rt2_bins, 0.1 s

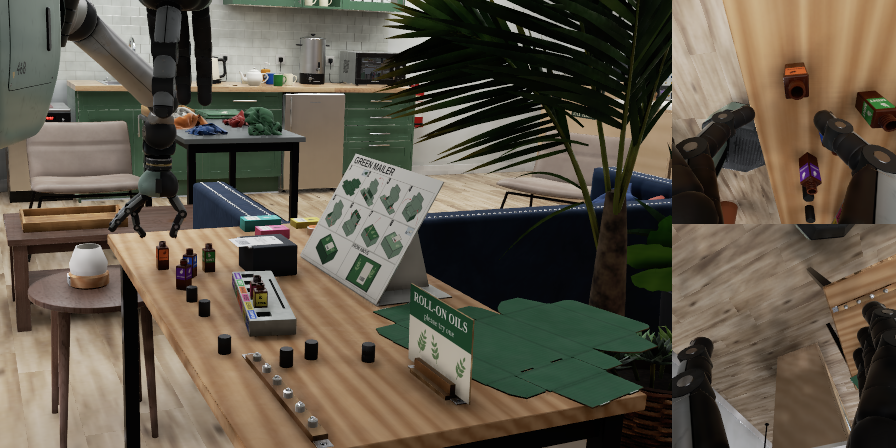R 366 -302 499, 0 0 -100, 0 100 0, 126, tips 0 -75 145, 23 74 147, 0 74 147, -23 74 147. L 174 758 98, -3 0 -100, 99 17 -3, 53, tips 0 36 145, 23 -102 129, 0 -34 147, -23 -102 129. Base. Camera 487 -1164 566, 5 97 -22, 100 -5 3

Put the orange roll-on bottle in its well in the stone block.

0 128 128 128 128 128 128 0 128 128 128 128 128 128 128 128 128 128 128 128 127 129 128 128 128 128 147 128 128 128 128 128 128 128 128 128 128 128 128 128 128 128
